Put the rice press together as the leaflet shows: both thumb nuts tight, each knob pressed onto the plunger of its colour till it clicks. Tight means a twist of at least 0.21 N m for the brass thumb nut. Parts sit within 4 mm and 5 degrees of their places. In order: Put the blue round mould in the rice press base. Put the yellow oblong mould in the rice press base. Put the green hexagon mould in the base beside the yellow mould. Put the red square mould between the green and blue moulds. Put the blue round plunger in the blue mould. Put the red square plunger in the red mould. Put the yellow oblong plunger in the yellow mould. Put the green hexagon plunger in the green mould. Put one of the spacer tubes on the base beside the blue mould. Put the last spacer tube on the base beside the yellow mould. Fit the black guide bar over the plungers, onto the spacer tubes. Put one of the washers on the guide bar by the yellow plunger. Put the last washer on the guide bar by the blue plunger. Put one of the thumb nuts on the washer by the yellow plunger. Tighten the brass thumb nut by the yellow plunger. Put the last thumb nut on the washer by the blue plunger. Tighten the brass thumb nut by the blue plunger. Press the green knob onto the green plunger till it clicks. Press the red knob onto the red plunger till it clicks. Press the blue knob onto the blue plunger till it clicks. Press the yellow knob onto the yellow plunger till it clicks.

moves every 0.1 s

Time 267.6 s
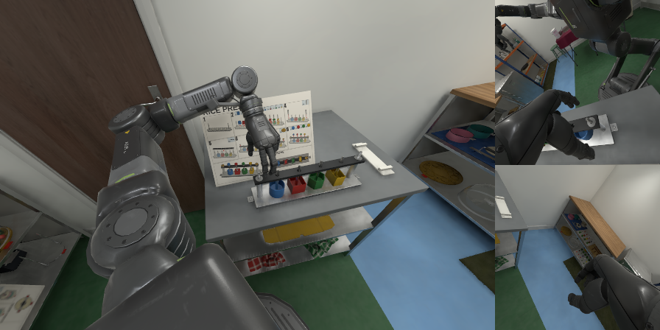C545 R641548224500600501576499565012t514528625i515566626m506543574r490541566l478539560e601532139 L499585338495600497450500587082t515502625i524407625m506403625r490460566l479461559e422553338 E550541

L491469536497485502500t500489500i500511500m500512500
L489464539497483501500t500489500i500512500m500512500
L487461539498482500500t500488500i500513500m500512500
L486461538499481500500t500489500i500505500m500512500
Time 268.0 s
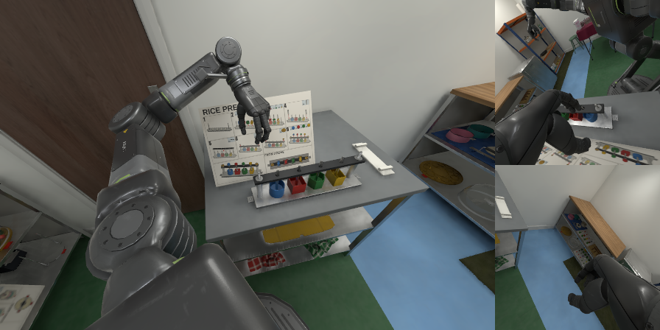C545 R641548224500600500576499565012t514528625i515566626m506543574r490541566l478539560e601532139 L494570354496600492430503571053t515487625i524422625m506418625r490460566l479461559e423551338 E550541

L485462537500481500500t500497500i500504500m500505500
L484463537501481500500t500498500m500504500
L482464538501481500500t500501500i500501500m500501500
L481467540501481500500t501491499i500504500m500506499r500500499l500500499
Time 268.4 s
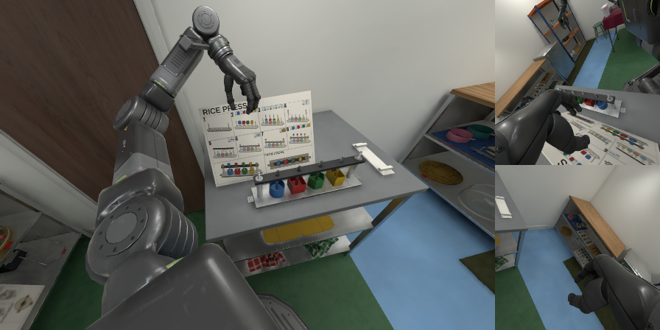C545 R641548224500600501576499565012t514528625i515566626m506543574r490541566l478539560e601532139 L487555370499600491413504549046t515485625i524423625m506424625r490460566l479461559e426548340 E550541

L480473542501481500500t500498500i500501500m500501500r500500501l501500500e513487506
L479480545501480500500t500493499i500504499m500503499r500499500e515485503
L478489546501480501500t500502500i500499500m500498500r500500501l500500501e516485505
L477500546501480501500t500502500e514489504
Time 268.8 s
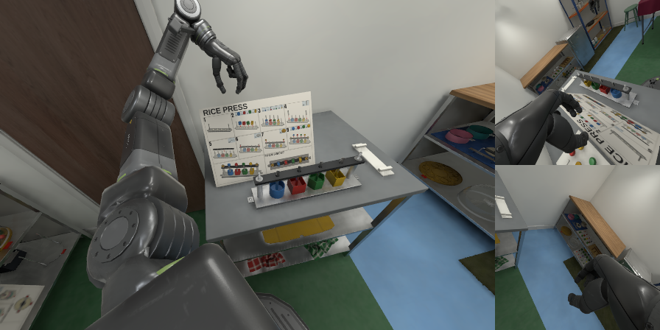C545 R641549224500600500576499565012t514528625i515566626m506543574r490541566l478539560e601532139 L478549389502600491403504523039t515480624i524426625m506426625r490460566l479461560e432543342 E550541

L477511544501481500500e510491503
L476521542502481500500
L476530538502481500500
L477538533501480500500
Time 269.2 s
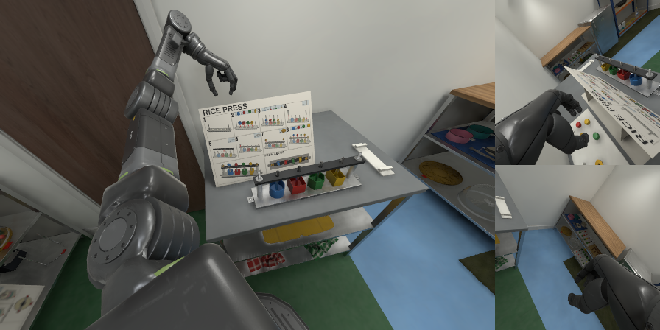C545 R641548224500600500576499565012t514528625i515566626m506543574r490541566l478539560e601532139 L470557404505600492400505499042t515482624i524425625m506424625r490460566l478461560e435542343 E550541

L479543530500480500500
L481546526500481501500
L485548524500481501500
L487550521499482501500
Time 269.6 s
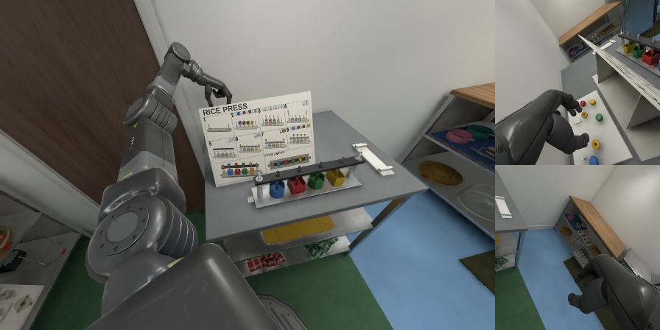C545 R641548224500600500576499565012t514528625i515566626m506543574r490541566l478539560e601532139 L462579416507599492405504468043t515482624i524425625m506424625r490460566l478461560e431548342 E550541

L490551518499482500500
L493552516499481501500
L495552514500482502500
L498550510503483504500
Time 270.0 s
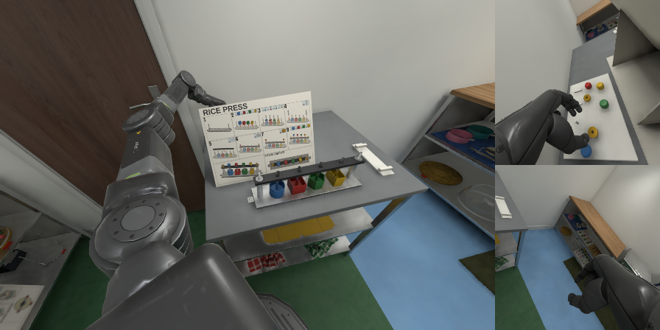C545 R641548224500600500576499565012t514528625i515566626m506543574r490541566l478539560e601532139 L459601423508599492417502445043t515482624i524425625m506424625r490460566l478461560e428556340 E550541

L501546505506485507500
L502539501506489507500
L502531499505494504500
L502520499503497502500
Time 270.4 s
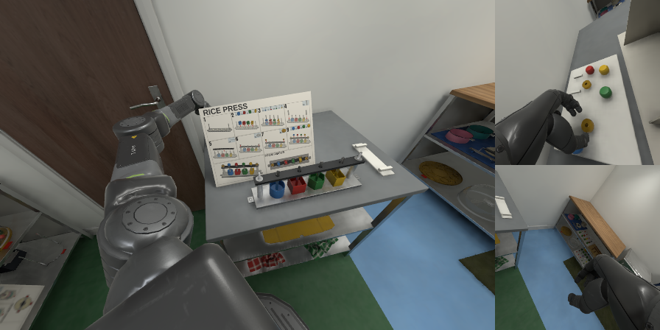C545 R641548224500600500576499565012t514528625i515566626m506543574r490541566l478539560e601532139 L459616425501600499425500434043t515482624i524425625m506424625r490460566l478461560e421558337 E550541

L501509499
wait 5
L501498499
hold
hold
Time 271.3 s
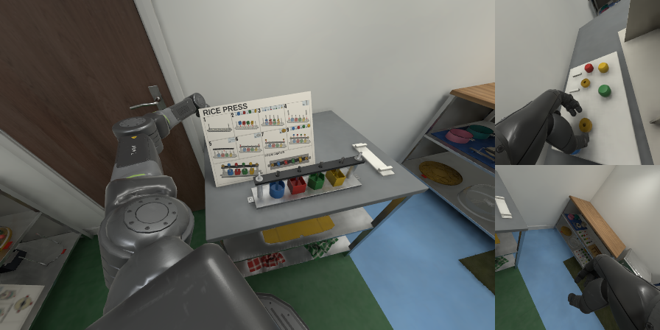C545 R641548224500600500576499565012t514528625i515566626m506543574r490541566l478539560e601532139 L459618424500600500425500433043t515482624i524425625m506424625r490460566l478461560e421558337 E550541

hold
L501504498
L501510498
L500512498
L500509499
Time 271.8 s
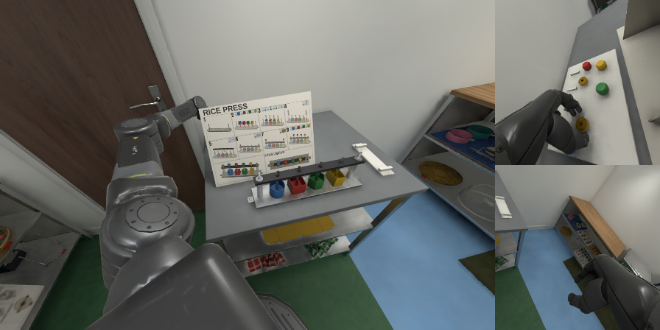C545 R641548224500600500576499565012t514528625i515566626m506543574r490541566l478539560e601532139 L459621424500600500425500433043t515482624i524425625m506424625r490460566l478461560e421559337 E550541

L500504499
hold
L500499499
Lt500497500i500503500m500502500
